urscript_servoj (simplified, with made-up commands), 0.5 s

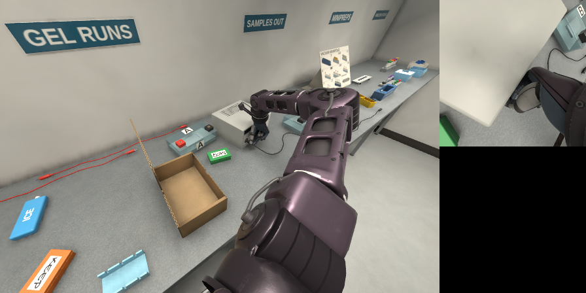R joints 22 101 -47 75 99 -71 80, 289 -599 43, 6 49 -87, -20 -85 -49, 5, tips 11 28 104, 19 47 106, 6 45 104, -8 34 49, -18 34 44. Torso joints 622. Base. Head -55 42. Camera 97 -72 501, 43 -61 -67, -82 -58 0
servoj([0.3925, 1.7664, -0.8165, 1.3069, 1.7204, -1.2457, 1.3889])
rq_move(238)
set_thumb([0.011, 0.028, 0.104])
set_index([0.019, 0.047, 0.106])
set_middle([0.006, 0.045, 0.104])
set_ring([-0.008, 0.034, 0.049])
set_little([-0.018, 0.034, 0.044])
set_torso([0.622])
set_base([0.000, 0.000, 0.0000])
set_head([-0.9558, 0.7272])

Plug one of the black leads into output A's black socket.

servoj([0.3778, 1.7434, -0.7691, 1.2836, 1.7024, -1.2669, 1.3801])
rq_move(255)
set_thumb([0.015, 0.052, 0.095])
set_index([0.017, 0.034, 0.100])
set_middle([0.004, 0.037, 0.100])
set_ring([-0.008, 0.035, 0.047])
set_little([-0.018, 0.035, 0.043])
set_base([0.000, 0.000, 0.0015])
